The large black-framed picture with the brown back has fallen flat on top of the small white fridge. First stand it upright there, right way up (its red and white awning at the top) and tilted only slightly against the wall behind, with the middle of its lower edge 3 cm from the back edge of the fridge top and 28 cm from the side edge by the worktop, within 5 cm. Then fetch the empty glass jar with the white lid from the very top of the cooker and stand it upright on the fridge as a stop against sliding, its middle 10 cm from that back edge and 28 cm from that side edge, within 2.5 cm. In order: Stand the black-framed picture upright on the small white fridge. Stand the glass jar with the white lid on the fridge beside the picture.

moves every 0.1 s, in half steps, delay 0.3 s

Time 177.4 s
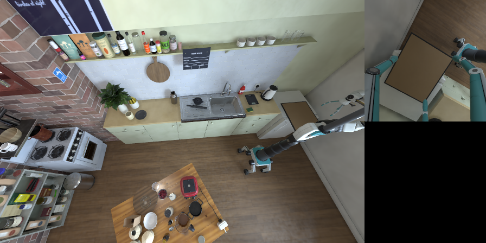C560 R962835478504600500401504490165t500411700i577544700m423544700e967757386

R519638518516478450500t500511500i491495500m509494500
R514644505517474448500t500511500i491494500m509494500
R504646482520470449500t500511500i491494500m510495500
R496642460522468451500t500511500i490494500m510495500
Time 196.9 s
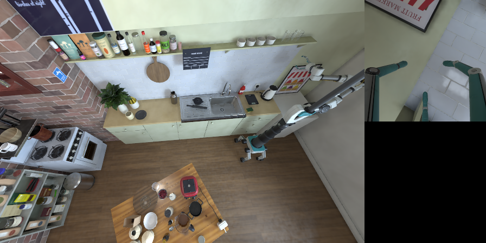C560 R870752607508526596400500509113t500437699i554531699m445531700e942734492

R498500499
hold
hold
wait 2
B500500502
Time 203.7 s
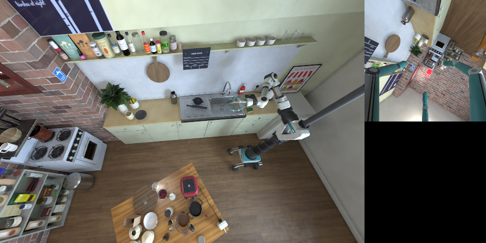C560 R614752445404526511489500401113t500437699i554531699m445531700e734735515

B564489501
B566489501
B568489501
B569488502
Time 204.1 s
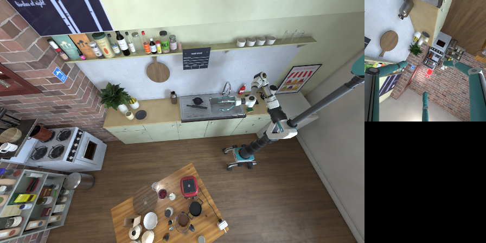C560 R587752447404526510489500401113t500437699i554531699m445531700e707735517

B570488502
B571487501
B572487501
B573487501
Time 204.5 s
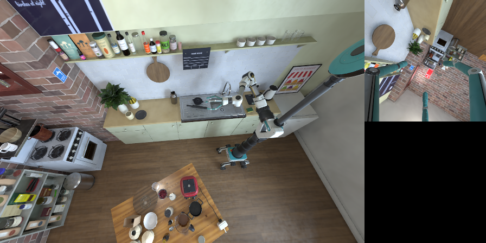C560 R556752450404526510490500401113t500437699i554531699m445531700e676735520

B573488502
B574488502
B574488501
B573487501
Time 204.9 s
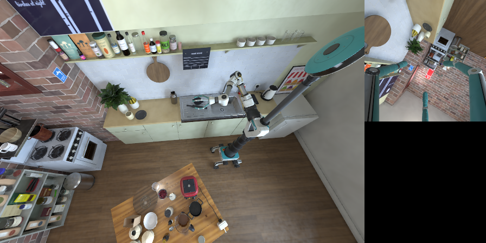C560 R523752453404526509490500400113t500437699i554531699m445531700e644735523

B573487502
B573487502
B572488501
B570488501
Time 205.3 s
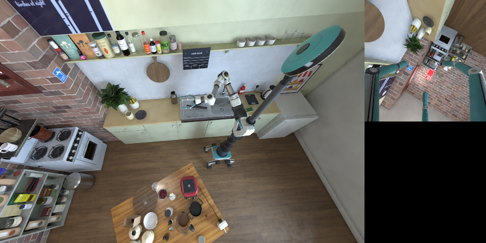C560 R490752454404526509491500400113t500437699i554531699m445531700e610734526

B569488501
B568488501
B567489501
B565489502
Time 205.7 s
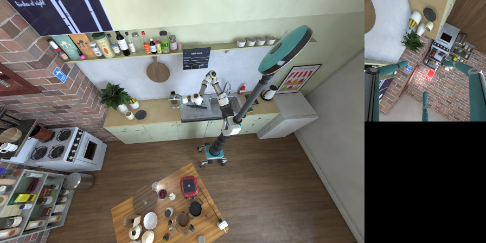C560 R458752457404526509491500400113t500437699i554531699m445531700e577735528

B562489502
B560489501
B558490501
B556491501
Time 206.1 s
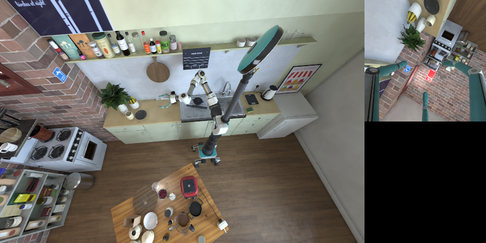C560 R428752458404526508492500400113t500437699i554531699m445531700e547734530

B553491501
B551491501
B548492501
B544492501
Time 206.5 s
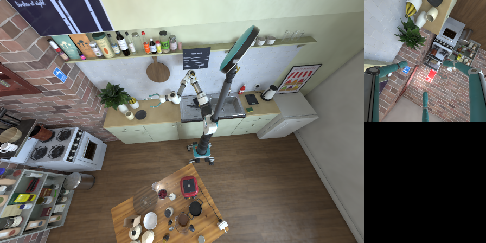C560 R402752460404526508492500400113t500437699i554531699m445531700e520734532

B541493501
B538493500
B534494500
B531495501
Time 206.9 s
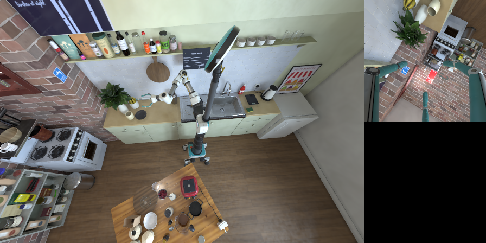C560 R381752461404526508492500400113t500437699i554531699m445531700e498734534

B528496501
B524496500
B520496500
B516497500
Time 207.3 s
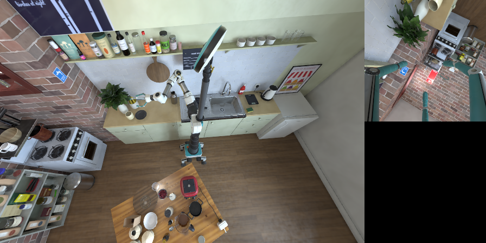C560 R366752462404526507492500400113t500437699i554531699m445531700e482734535

B512498500
B508498501
B505499501
hold
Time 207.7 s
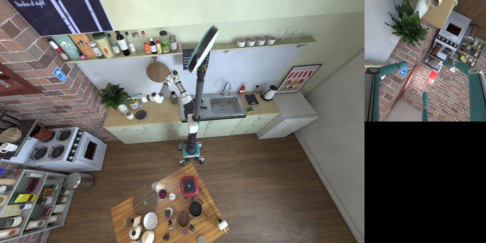C560 R357752462404526507492500400113t500437699i554531699m445531700e472734536

hold
hold
B501500500
B503500500
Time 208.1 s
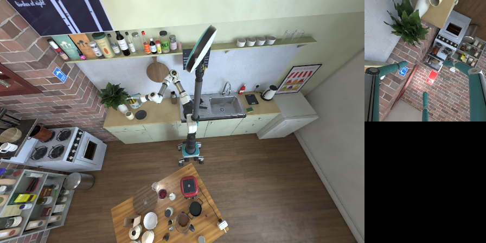C560 R355752462404526507492500400113t500437699i554531699m445531700e470734536

B506501500
B510502500
B514502500
B517503500
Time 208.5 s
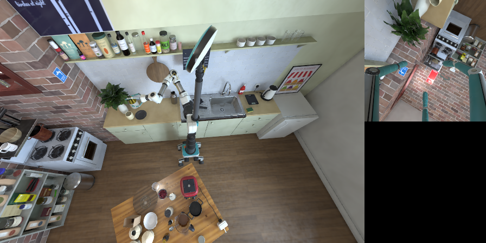C560 R355752462404526507492500400113t500437699i554531699m445531700e469734535

B520503500
B523504499
B527504499
B531505500
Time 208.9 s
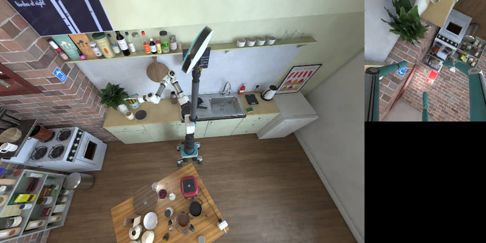C560 R348752460404526507492500400113t500437699i554531699m445531700e463734534

B534506500
B536506500
B539506500
B543507499
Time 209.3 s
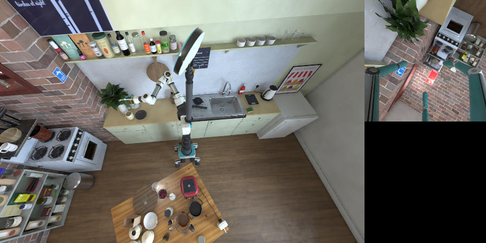C560 R336752457404526507492500400113t500437699i554531699m445531700e452734531

B546508499
B548508500
B550508500
B553508499
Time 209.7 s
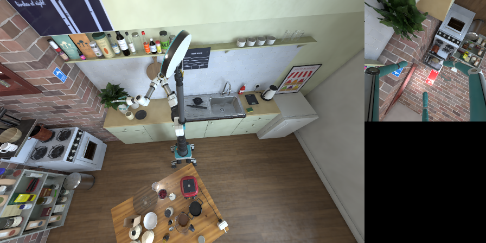C560 R319752453404526508492500400113t500437699i554531699m445531700e435734526

B556509499
B558509499
B560510500
B562510500
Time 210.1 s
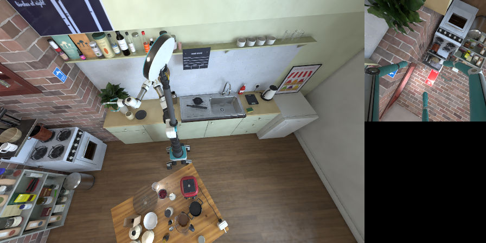C560 R296752447404526508492500400113t500437699i554531699m445531700e414734521

B564511499
B566511499
B567511499
B568511499
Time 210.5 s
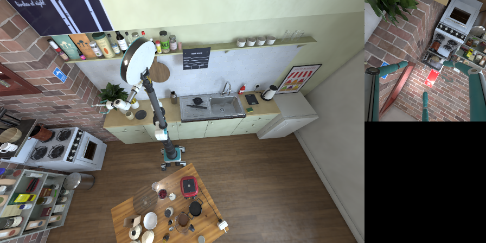C560 R270752440404526508492500400113t500437699i554531699m445531700e388734514

B570511500
B571511500
B572512499
B573512499
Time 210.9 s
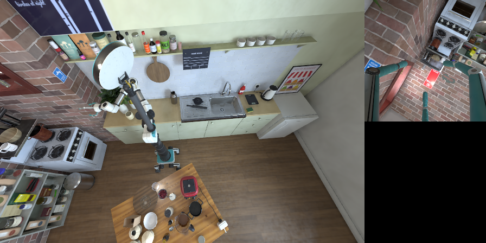C560 R241752433404526508492500400113t500437699i554531699m445531700e359734506

B573512499
B574512499
B574512500
B574512500
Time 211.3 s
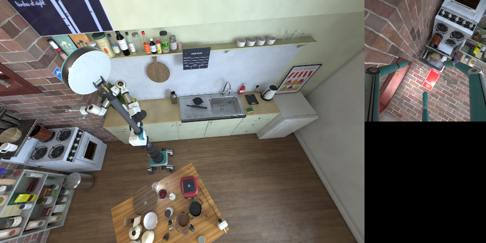C560 R209752425404526508491500400113t500437699i554531699m445531700e328734498

B574512499
B574512499
B573512499
B573512499
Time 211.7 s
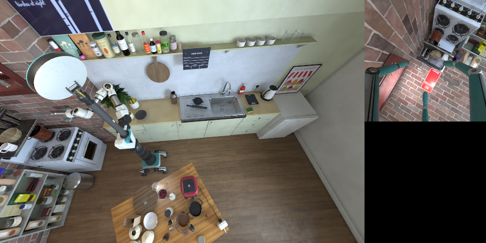C560 R177752417404526508491500400113t500437699i554531699m445531700e296734490

B572511499
B571511500
B570511500
B569512499
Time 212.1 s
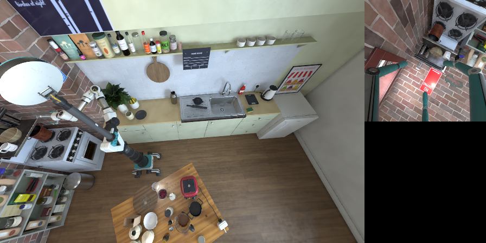C560 R145752410404526509491500400113t500437699i554531699m445531700e264734482

B568511499
B567511499
B565510499
B562510500
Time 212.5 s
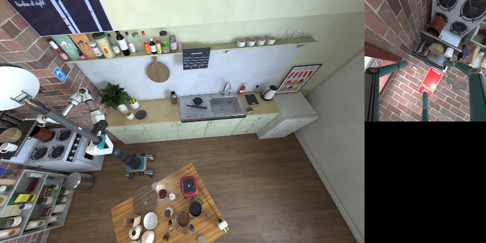C560 R115752402404526509491500400113t500437699i554531699m445531700e234734475

B560510500
B559510499
B557509499
B554509500
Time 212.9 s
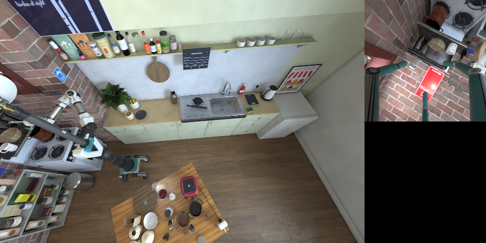C560 R087752395404526509491500400113t500437699i554531699m445531700e206734468

B551508500
B549508499
B546508499
B543507500
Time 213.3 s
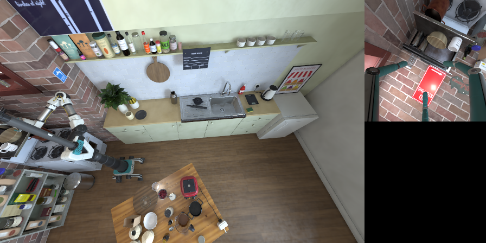C560 R062752390404526509490500400113t500437699i554531699m445531700e181734462

B541506500
B538506499
B534506499
B531505500
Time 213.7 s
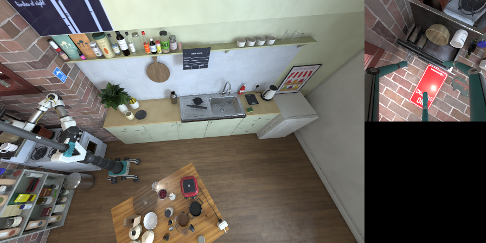C560 R043752385404526509490500400113t500437699i554531699m445531700e161735457

B528505500
B525504500
B522503500
B518503500
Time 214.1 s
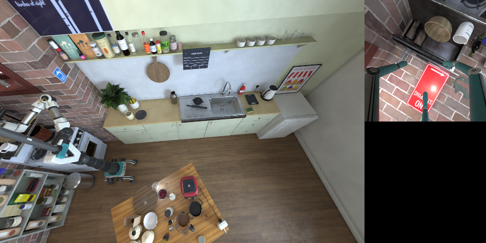C560 R028752382404526509490500400113t500437699i554531699m445531700e146735453

B514503500
B511502500
B508501500
B504500500
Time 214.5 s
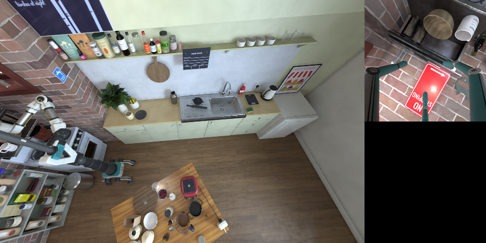C560 R019752380404526509490500400113t500437699i554531699m445531700e136735451

hold
hold
hold
hold
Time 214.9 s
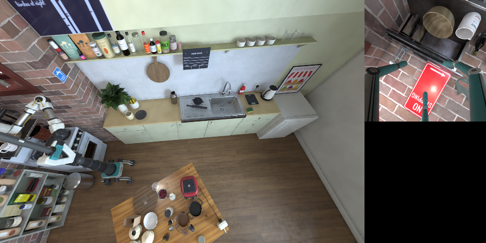C560 R016752379404526509490500400113t500437699i554531699m445531700e133735450

hold
hold
hold
R492492517
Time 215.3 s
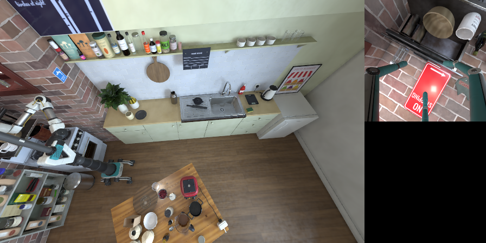C560 R017752379404526509490500400113t500437699i554531699m445531700e133735450

R477488537500502500500
R462482560500504500500
R453480572500504500500
R448478578500504500500
R449478580501504502500
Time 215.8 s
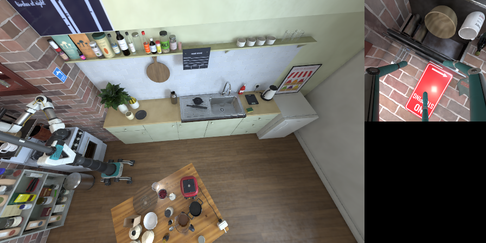C560 R014751383404526510489500401113t500437699i554531699m445531700e133735451

R451478575501504502500e504526515
R456480569501504502500e502524514
R460482562500504500500e501520510
R466484552
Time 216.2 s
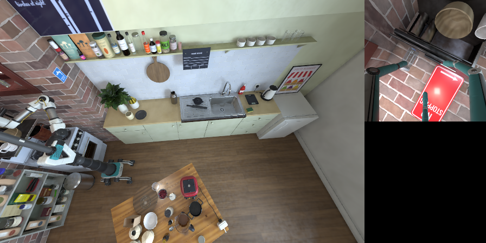C560 R005748397404526512487500401113t500437699i554531699m445531700e135739454

R472484543
R480486534501502502500
R489490521
hold
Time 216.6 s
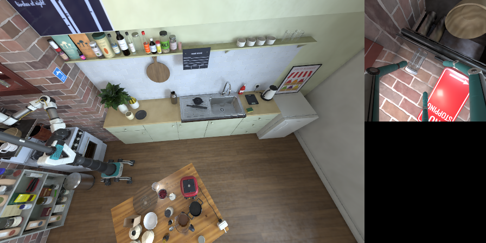C560 R000745408405526514485500401113t500437699i554531699m445531700e135741455

hold
hold
hold
hold
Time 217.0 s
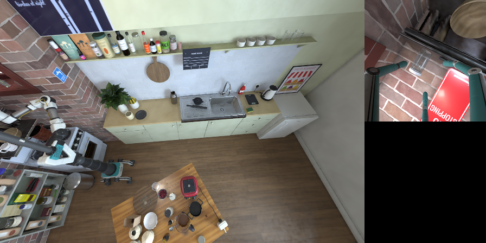C560 R000744412405526515484500401113t500437699i554531699m445531700e136742455

R480500501
R456504505
R430508510
R416510512
R410510513e446498467
R411510515e443502465
